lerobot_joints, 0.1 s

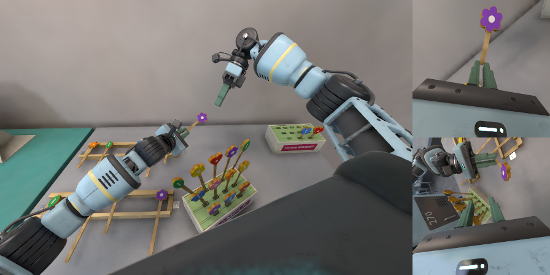R joints 98 39 -73 61 -58 103 -22, 522 -242 297, -26 59 -77, 71 -42 -57, 34. L joints 64 11 -68 88 20 -40 -1, 569 -117 159, 67 -64 -38, -71 -40 -57, 9. Torso joints 511. Base. Head -21 43. Camera 99 -30 574, 68 -26 -69, -36 -93 0
{"right_j1.pos": 97.8, "right_j2.pos": 39.4, "right_j3.pos": -72.8, "right_j4.pos": 61.2, "right_j5.pos": -57.8, "right_j6.pos": 102.7, "right_j7.pos": -21.9, "right_grip.pos": 31, "left_j1.pos": 63.6, "left_j2.pos": 10.7, "left_j3.pos": -68.3, "left_j4.pos": 87.6, "left_j5.pos": 19.6, "left_j6.pos": -39.7, "left_j7.pos": -1.4, "left_grip.pos": 8, "t1.pos": 511.0, "forward.pos": 0.0, "left.pos": 0.0, "turn_left.pos": 0.0, "pan.pos": -21.2, "tilt.pos": 43.5}

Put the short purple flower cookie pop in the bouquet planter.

{"right_j1.pos": 98.3, "right_j2.pos": 37.7, "right_j3.pos": -72.2, "right_j4.pos": 60.3, "right_j5.pos": -56.8, "right_j6.pos": 102.2, "right_j7.pos": -20.3, "right_grip.pos": 31, "left_j1.pos": 65.5, "left_j2.pos": 8.2, "left_j3.pos": -69.5, "left_j4.pos": 83.9, "left_j5.pos": 20.4, "left_j6.pos": -36.9, "left_j7.pos": -2.8, "left_grip.pos": 8, "t1.pos": 511.0, "forward.pos": -0.1, "left.pos": 0.1, "turn_left.pos": 0.0, "pan.pos": -21.2, "tilt.pos": 43.5}
